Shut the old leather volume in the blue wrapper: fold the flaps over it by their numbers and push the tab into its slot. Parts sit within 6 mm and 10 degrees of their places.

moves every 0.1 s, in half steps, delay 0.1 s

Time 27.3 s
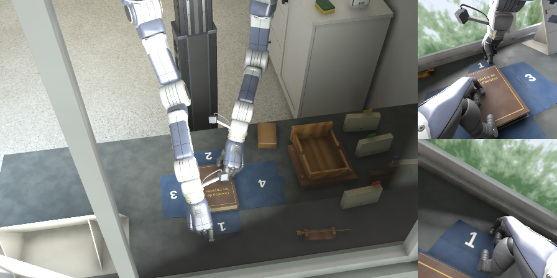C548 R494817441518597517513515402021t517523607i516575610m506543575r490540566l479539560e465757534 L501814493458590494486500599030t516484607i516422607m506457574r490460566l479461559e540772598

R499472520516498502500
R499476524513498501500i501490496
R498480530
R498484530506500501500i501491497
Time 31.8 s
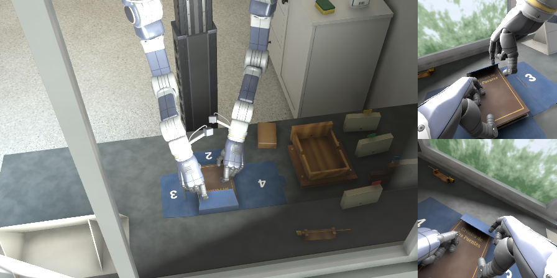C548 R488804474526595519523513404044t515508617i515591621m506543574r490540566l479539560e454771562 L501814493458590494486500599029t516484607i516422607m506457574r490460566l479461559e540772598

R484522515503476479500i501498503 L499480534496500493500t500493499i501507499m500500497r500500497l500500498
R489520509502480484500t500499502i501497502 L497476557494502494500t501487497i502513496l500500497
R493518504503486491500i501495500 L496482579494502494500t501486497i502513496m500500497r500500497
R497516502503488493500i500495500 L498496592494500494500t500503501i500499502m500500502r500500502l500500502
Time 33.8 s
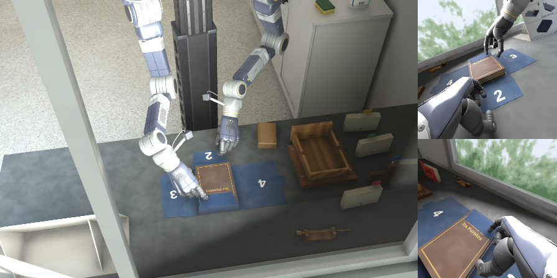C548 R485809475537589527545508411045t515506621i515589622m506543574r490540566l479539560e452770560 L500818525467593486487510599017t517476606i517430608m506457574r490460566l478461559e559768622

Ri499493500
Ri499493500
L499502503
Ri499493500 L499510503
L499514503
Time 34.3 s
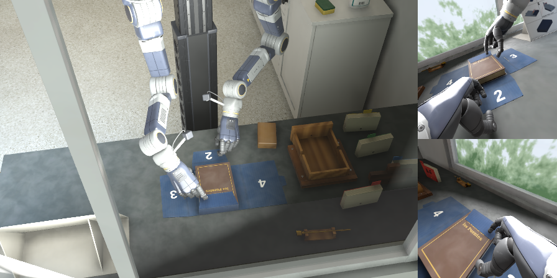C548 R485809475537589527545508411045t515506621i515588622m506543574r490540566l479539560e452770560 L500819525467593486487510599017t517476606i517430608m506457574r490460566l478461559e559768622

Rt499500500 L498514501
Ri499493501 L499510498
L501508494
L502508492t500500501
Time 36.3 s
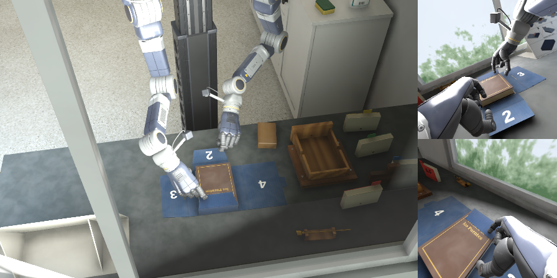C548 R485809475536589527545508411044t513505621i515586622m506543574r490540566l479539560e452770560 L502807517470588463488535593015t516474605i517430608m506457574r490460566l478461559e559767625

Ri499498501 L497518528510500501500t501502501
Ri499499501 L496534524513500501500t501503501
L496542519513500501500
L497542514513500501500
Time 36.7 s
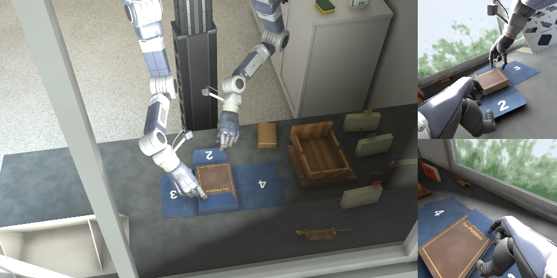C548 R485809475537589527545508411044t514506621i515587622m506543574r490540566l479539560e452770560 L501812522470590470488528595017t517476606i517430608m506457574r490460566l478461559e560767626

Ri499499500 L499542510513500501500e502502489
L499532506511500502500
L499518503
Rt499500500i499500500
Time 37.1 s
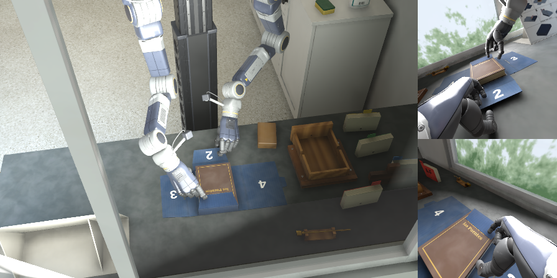C548 R485809475537589527545508411044t514506621i515587622m506543574r490540566l479539560e452770560 L500820524468592477487520597018t517476606i517430608m506457574r490460566l478461559e560767624

L499502503
Rt501500500
Lt499501501
Rt500499500i499500501
Rt499500500
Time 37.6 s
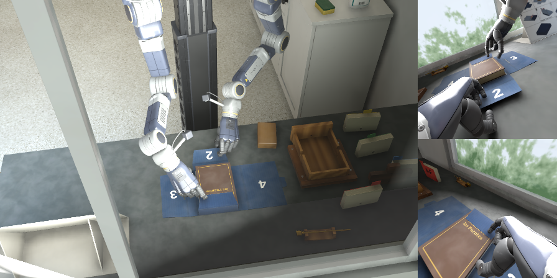C548 R485809475536589527545508411045t514505621i515587622m506543574r490540566l479539560e452770560 L500820524468592478487519597017t517476606i517430608m506457574r490460566l478461559e560767624

hold
Ri499501500 L502502499
L505502492500502500500
L504502488
L506502487
L506498487
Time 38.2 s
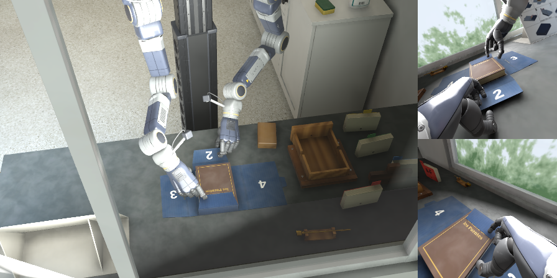C548 R484809476536589527545508411045t514506621i515588622m506543574r490540566l479539560e452770560 L501820523468592478488519597018t517477607i517430608m506457574r490460566l478461559e559768623

L504490488499502498500
L501482490t499500500
L500476488500500500500
Ri498501501 L502478484
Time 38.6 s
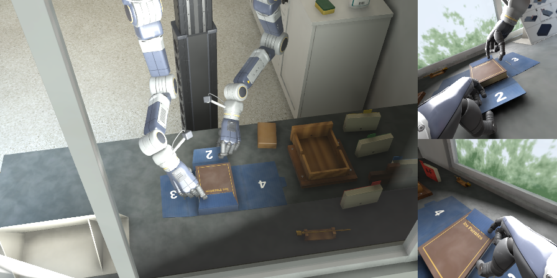C548 R485809475536589527545508411044t514506621i515588622m506543574r490540566l479539560e452770560 L501818521468592478489519598018t516477607i517430608m506457574r490460566l478461559e559768622

L502480484
L502478482t500499499
Ri499502500 L504474476503500501500
L502472475506500501500
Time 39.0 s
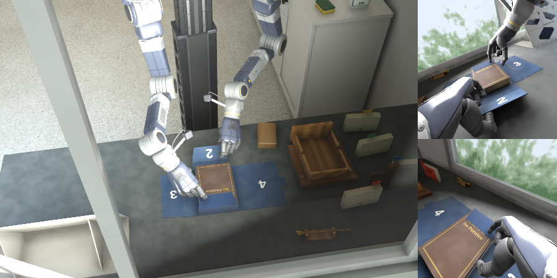C548 R485809476537589527545508411044t514506621i515587622m506543574r490540566l479539560e452770560 L502814517468592478489519598019t516477607i517430608m506457574r490460566l478461559e557769620

L501472473506500501500
L504474469504500499500t501501500i500498500
Rt501499500 L503476465504500499500
L504480462506500501500t500504500i499497500
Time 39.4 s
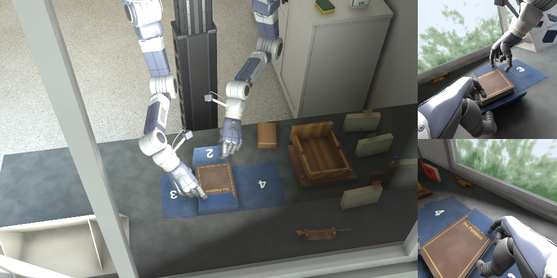C548 R485809476536589527545508411044t514506621i515588622m506543574r490540566l479539560e452770560 L503808511468593482489515598019t516477606i517430608m506457574r490460566l478461559e553770616

Rt500499500 L504484459506500501500t500503499
L506488458504500502500t498505499i499496500
L506492458502500503500t499504500
L505496456500500507500t499506501i499495501
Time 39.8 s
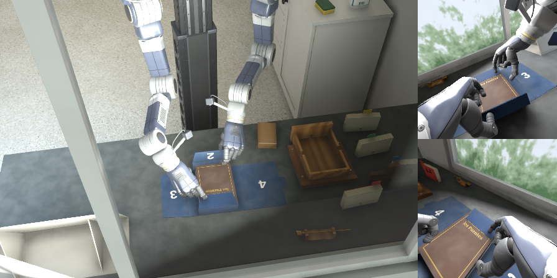C548 R484809476536589527545508411045t514505621i515588622m506543574r490540566l479539560e452770560 L504804502466593485489511599025t516481606i516426608m506457574r490460566l478461559e546772608

L507500455500500512500t500505501
L508504457499502513500t499507504i499495504
L510506460497502514500t499506504
L508508468498502516500t499507507i500495507
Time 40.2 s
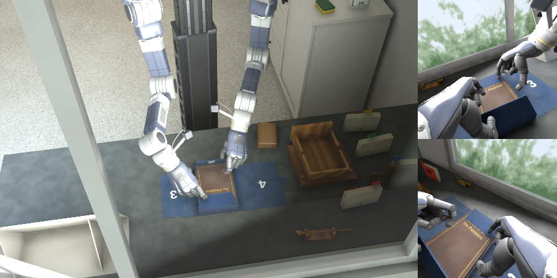C548 R484809476536589527545508411045t514505621i515588622m506543574r490540566l479539560e452770560 L505804493459590486489510599034t515488608i515420610m506457574r490460566l478461559e540772601

Ri499502501 L508510476498502516500i500497505
L508514483498502518500t498505508i500496507
L508516487498500518500t497501506i500497505
Ri498503500 L507516493496500517500t497499506i500499506
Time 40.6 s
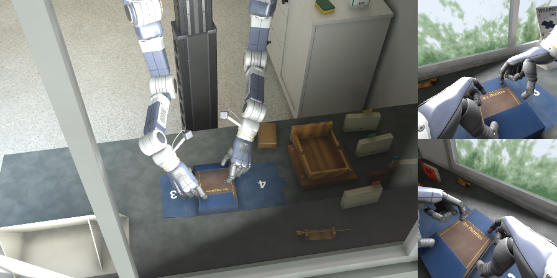C548 R484809475537589527545508411045t514505621i515588622m506543574r490540566l479539560e452770560 L506806487448584486489510599045t515496616i515415618m506457574r490460566l478461559e538772597

L507514500497502514500t497497505i500497505
Rt500501500 L509512503499502513500t500498504i500495504
L508512502499502513500t499498502
L508510497498500511500t497501501i500495501
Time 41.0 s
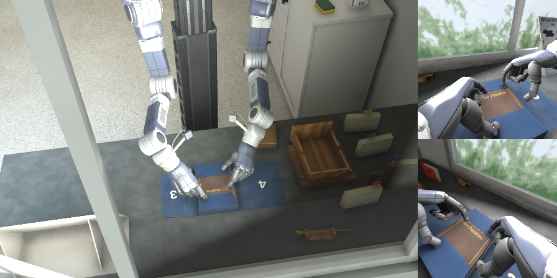C548 R484809476537589527545508411045t514505621i515588622m506543574r490540566l479539560e452770560 L507808486439578485489510599047t515495624i515409625m506457574r490460566l478461559e539772597

L506508494499500510500t498503500
L503506493500502507500t497505500i500495500
L503504493498502508500t496505500
L503504493498500508500t494507499i500496499
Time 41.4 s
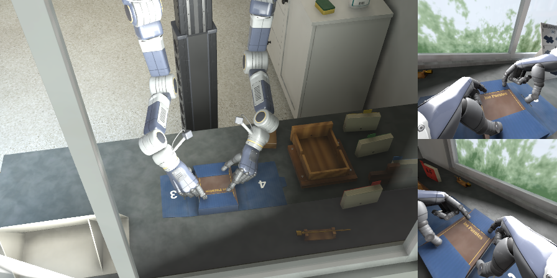C548 R484809476537589527545508411044t514506621i515588622m506543574r490540566l479539560e452770560 L509809484432572485488509599054t519499625i515404626m506457574r490460566l478461559e538772595

Ri499503500 L504504495498500508500t493506499i500497500
L503504498498502508500t492508498i500495499
L503504498500502507500
L503508498504502507500t492508497i501496499
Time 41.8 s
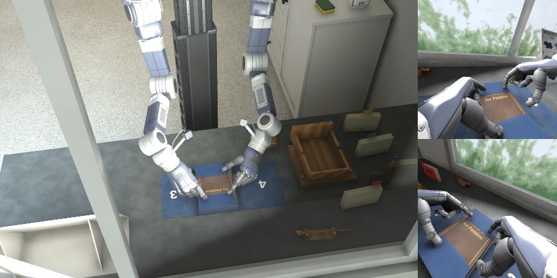C548 R484809476537589527545508411044t514506621i515588622m506543574r490540566l479539560e452770560 L509809483427567485488509599063t519505624i515398625m506457574r490460566l478461559e538771593

L502514496513502506500t492507497
L501516497514502503500t491505497
L500512500508500502500t491502499
Lt491500500
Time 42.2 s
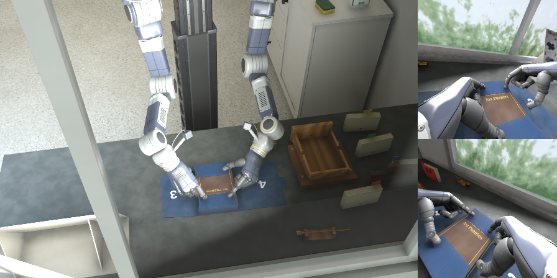C548 R484809476537589527545508411044t514506621i515588622m506543574r490540566l479539560e452770560 L509810482424564490488501599071t518511622i516394624m506457574r490460566l478461559e537771589

Lt490498500
Lt491497500i499500500
Lt490498499
hold
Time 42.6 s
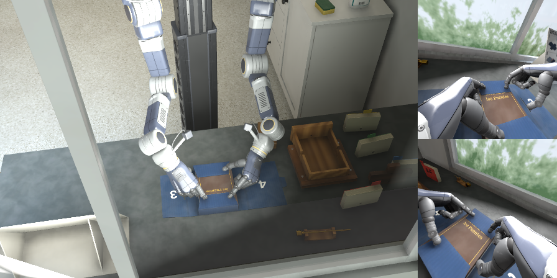C548 R484809476537589527545508411045t514506621i515588622m506543574r490540566l479539560e452770560 L509810482423563491488500599070t518510623i516394624m506457574r490460566l478461559e537770589

Lt489498499
Lt488497499i499501500
Ri498502500 Li498501500
Lt489497499
hold
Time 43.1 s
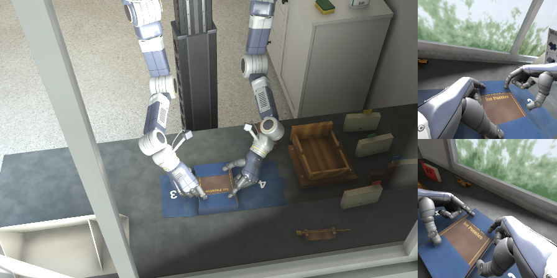C548 R484809476537589527545508411045t514506621i515588622m506543574r490540566l479539560e452770560 L509810482423563491487499599070t517510623i515394623m506457574r490460566l478461559e537770589

Lt489496499
Lt491497500
Lt489497499
Lt490497500
Lt487497499i499502500
Lt489497499
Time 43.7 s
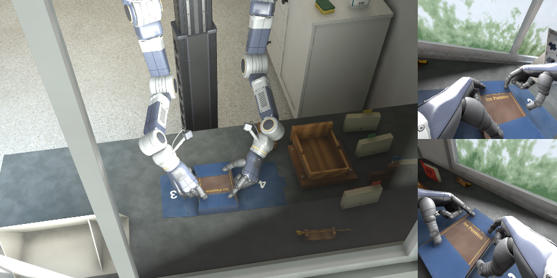C548 R484809476537589527545508411044t514506621i515588622m506543574r490540566l479539560e452770560 L509810482423563491488500599069t516509623i515394623m506457574r490460566l478461559e537770589

Lt491497499
Lt493497500
R499510503504500502500t501500498i499500499 Lt494498500
R494506502t500501498i499499499 Lt497498500i499503501
R487500502t501502497i500497497 Li499505501
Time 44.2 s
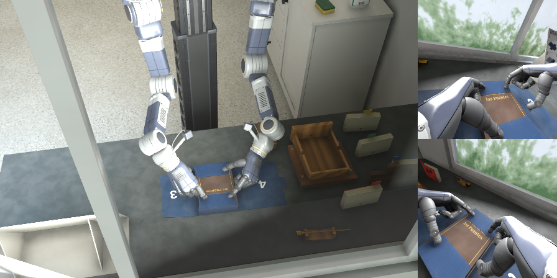C548 R485809476537589527545508411044t514506621i515588621m506543574r490540566l479539560e452770560 L509810482423563491488500599069t517510623i515394623m506457574r490460566l478461559e537770589

R480492506506514506500t501504500i500494500 Li499506502
R479486509505528508500t501509499i501490499m500500497r500500497l500500498 Lt496498500i498507502
R480484513504534509500t501516498i501485498l501500497 Lt495497500i498508502
R479486516504534509500t500498497i500502496m500500501r500500501l500500501 Li498509502
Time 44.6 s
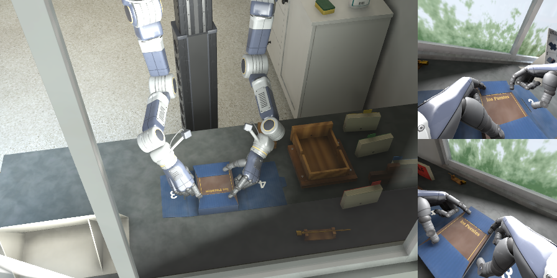C548 R481808476536589526536512408037t515511619i515582620m506544574r490540565l479539559e451771563 L510810481423564490488501599069t518511623i516396624m506457574r490460566l478461559e537771589

R478488514503536508500t500497498i500505500m500500502r500500502l500500501 Lt497497500i498509502
R478492514504536507500t500504499i500496499m500500499r500501499l500500499 Lt495497500i498509502
R477496515504534507500t500498495i500501495m500500501r500500501l500500501 Lt496498500i498509502
R478498517504534509500t500501500i500498499m500500499r500500499l501500500 Lt495497500i498509502
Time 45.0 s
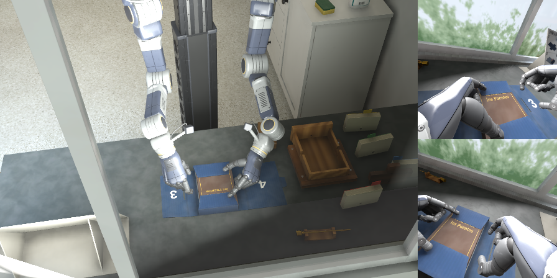C548 R476805479537591519509516402031t515515617i515579618m506543573r490540565l478539559e447772571 L510810481423564490488501599067t518510623i516399625m506457574r490460566l478461559e537771589

R478500517504534509500t500492499i500506497m500500502r500500501l500500501
R478500517503534508500t500500494i500500495m500500501r500500501
R477502515503534508500t500506498i500495498m500500499r500500499l500500499 Lt497497501i497507501
R477502515503534508500t500500498i500500497m500501500r500500501l501500501 Lt495497501
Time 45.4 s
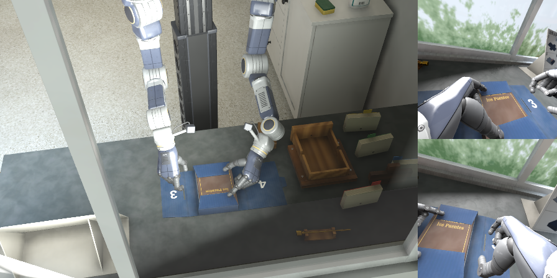C548 R471805482535593512482519403034t516513614i516580613m506543574r490540566l478539559e443772577 L510810481423563490488501599066t517510622i516402626m506457574r490460566l478461559e537771589

R477504515504536509500t500501500i500499500m501500500l501500500 Lt496498500i497506500
R475506516505536508500t500507497i501493497m500500498r500500498l500500499 Lt495497500i497505500
R475508516504534507500t501502495i501499497m500500501r499500500l500500501 Li497504500
R474508515503534508500t500500499i500500499m499500500r500500499l500500501 Lt496496501
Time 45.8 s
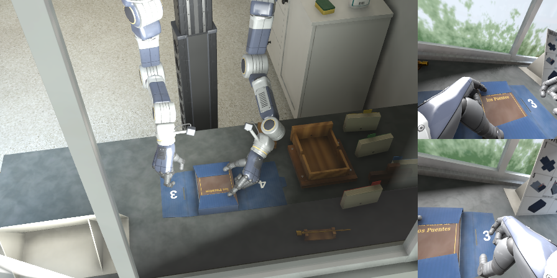C548 R465806485531595505456519412027t515517611i516576611m507544573r490540566l479539559e440772580 L510810481423563490488501599065t517510623i516403626m506457574r490460566l478461559e537771589

R475510514504534509500t500498497i500502498m500500502r500500501 Lt496497500
R475512514505534508500t500499498i500499499 Li497505501
R474516512505534508500t500501498r500500501
R474518512504534509500i500498499 Li497506501
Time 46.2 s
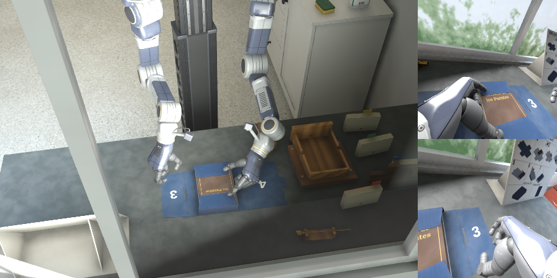C548 R459808488526597500434518427026t516518607i516575608m506544574r490540566l479539560e439772581 L510810481423563490488501599065t516510623i515402626m506457574r490460566l478461559e537770589

R479522511503534508500t501507499i501493498m500500498r500500499l500500498
R480524510503536508500t501503500i500499500m500500499r500501500l501500500
R484526505504536509500t501505499i501496499m500500499r500500499l500500499 Li498505500
R490524499505534508500t500499500i500500501m500500501r500500501l500500501 Li498504500
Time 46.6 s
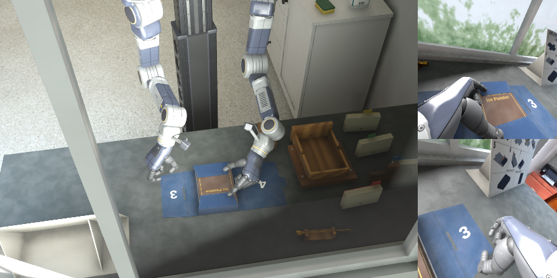C548 R454813490520598497416515448019t517522606i517570607m506544573r490540565l479539559e440772579 L510810481423563490488501599064t516509623i515403626m506457574r490460566l478461559e537771589

R495518496504532507500t500500499i501497500
R497512495503530508500t500506498i501492498m500500498r500500498l500500498
R499508498502520506500t500501500i500499500m500499500r499500500l501500500 Li497505501
R500504500501510502500t500499501i499503501m500500501r500500501 Lt495497500
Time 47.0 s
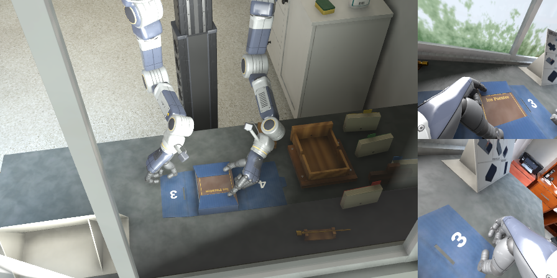C548 R452818489513599495405511471016t517524605i518567607m506544574r490540566l478539559e445772574 L510810481423563490488501599064t517509623i516403626m506457574r490460566l478461559e537771589

hold
hold
hold
hold
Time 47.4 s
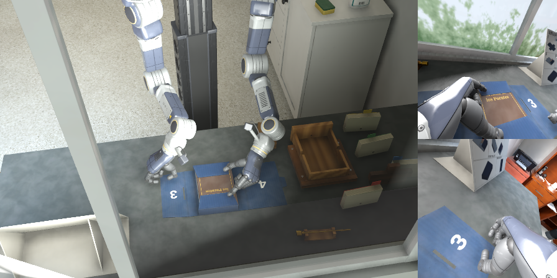C548 R452818489512599495404510475018t517524606i517570607m506544574r490540566l479539560e446772572 L510810481423563490488501599064t516509623i515403626m506457574r490460566l478461559e537771589

hold
hold
Lt494498500
Li497504500
Li498504500
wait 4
R500508500 Li498505501
R497514499 Lt494497500
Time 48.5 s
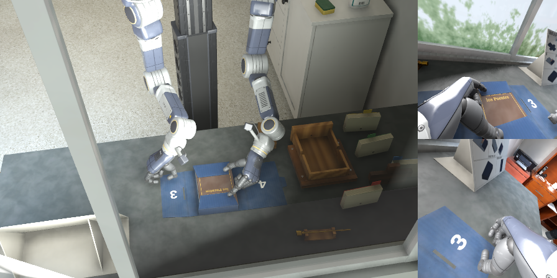C548 R452818489512599495404510475018t517524606i517570607m506544574r490540566l479539560e446772572 L510810481423563490488501599064t516509623i515403625m506457574r490460566l478461559e537771589

R497516499 Li498506501
R498516501 Lt493497500
R503510501500498500500
R508506502i500501501
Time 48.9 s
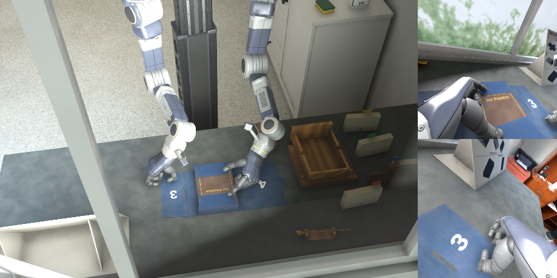C548 R452821489511599495404510475018t517524606i517569607m506544574r490540566l479539560e446772573 L510810481423563490488501599064t516509623i515403626m506457574r490460566l478461559e537771589

R513506501
R514506503 Lt493498500
R514506503
R512504504502500499500i499500502
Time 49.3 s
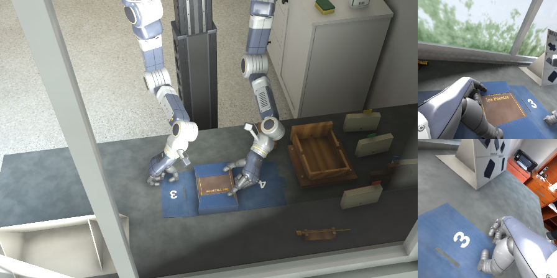C548 R453821489511599495404509474018t517524606i517571607m506544574r490540566l479539560e446772572 L510810481423563490488501599063t516509623i515403626m506457574r490460566l478461559e537770589

R509498503
R506490501i500499502
R506478501503500493500
R506464501503500486500
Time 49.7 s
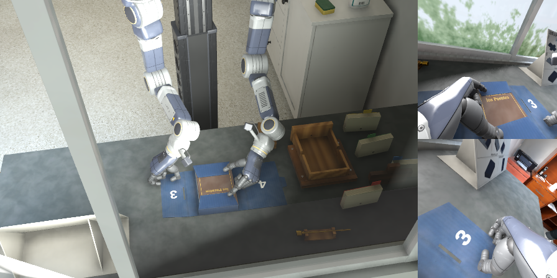C548 R455820489512599496404510474019t517524606i516572609m506544574r490540566l479539560e446772572 L510810481423563490487501599063t516509623i515404626m506457574r490460566l478461559e537771589

R508458502504500483500i500496499
R511458502505498482500
R517462504505498482500i501495497
R521464503504500483500i501494497
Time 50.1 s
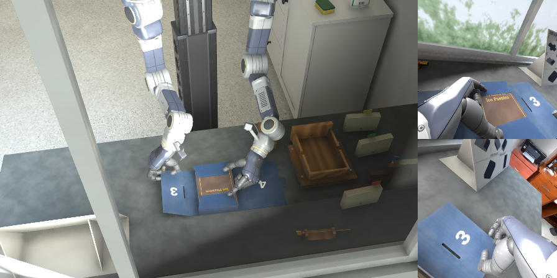C548 R456811489523597499406522475020t517523606i516573610m506544574r490540566l479539560e447772571 L510810481423563490488501599063t516509623i515404626m506457574r490460566l478461559e537771589

R525466502503500486500
R529468505502498489500i501493498e518498488
R532472505503498493500i501493498
R529478505i501496499
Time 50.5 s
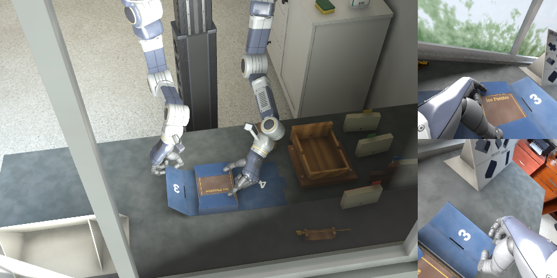C548 R461804490532595501408531476018t517523606i517570607m506544574r490540566l479539560e449772569 L510810481423563490488501599063t516509623i515404626m506457574r490460566l478461559e537771589

R503486501500500500500
R477496498499500503500t500497500i500502501 Li499505501
R465518497498500508500i499505501 Lt494498500
R468540499498500511500t500497500i499506501
